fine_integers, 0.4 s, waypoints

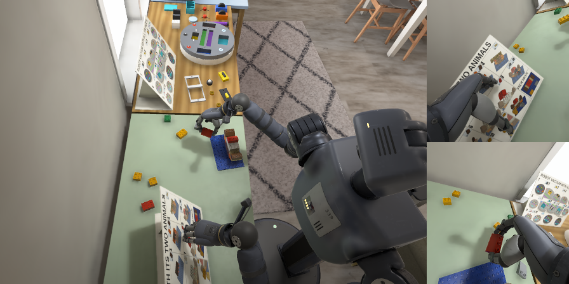R 299 -515 138, 15 18 -97, 79 -62 1, 42, tips 14 17 124, 23 74 126, 7 75 126, -10 43 56, -22 42 51. L 420 -60 202, 0 0 -100, -82 57 0, 96, tips 15 12 123, 21 -106 124, 4 -106 125, -13 -107 122, -28 -104 102. Base. Camera 533 179 1159, -20 -52 -83, -96 25 8
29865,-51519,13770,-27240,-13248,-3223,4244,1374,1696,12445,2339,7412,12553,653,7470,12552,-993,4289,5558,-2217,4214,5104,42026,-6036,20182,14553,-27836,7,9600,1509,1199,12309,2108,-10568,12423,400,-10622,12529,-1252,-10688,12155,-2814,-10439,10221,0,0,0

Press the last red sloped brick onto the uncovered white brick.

23143,-48042,13561,-23436,-18469,-2915,2790,1489,3586,12132,2247,6476,12401,578,6453,12269,-1013,4226,5609,-2183,4220,5119,42049,-6047,20171,14558,-27838,5,9600,1509,1198,12309,2108,-10567,12423,400,-10621,12529,-1252,-10688,12155,-2814,-10439,10221,-1,-2,-3
